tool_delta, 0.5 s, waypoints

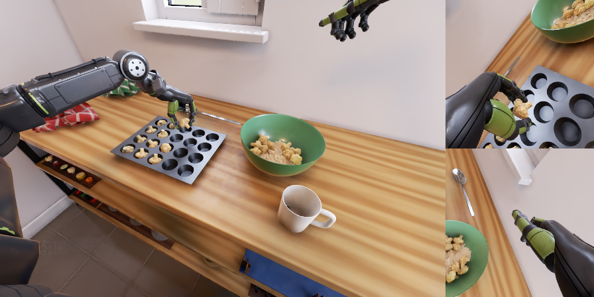R 288 103 460, 1 100 -1, -25 1 97, 0, tips 64 96 80, 23 81 105, 5 84 111, -13 78 105, -32 69 91. L -126 341 501, 1 100 -4, -77 -2 -64, 25, tips 15 -25 124, 24 -62 125, 6 -67 125, -10 -42 56, -22 -42 51. Base. Head 15 42. Camera 437, 0 67 74, 100 0 0

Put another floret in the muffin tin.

R500500500t500499499i500500500m500500500r500500500l500500500 L460523529501496500485t501488497i499506498m500506498r500500500l501500500 B500500500 E499500
